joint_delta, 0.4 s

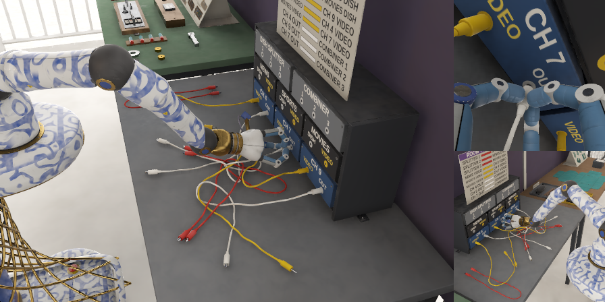R joints 37 72 27 87 -24 -42 45, 771 -152 872, 96 -1 -29, 13 -87 48, 7, tips 0 -14 133, 6 2 129, -10 9 134. Torso joints 571. Base. Camera 318 -1071 1628, 23 76 -60, 96 -29 -1

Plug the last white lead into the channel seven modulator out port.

R500501500503499495499493t500500500m500499500
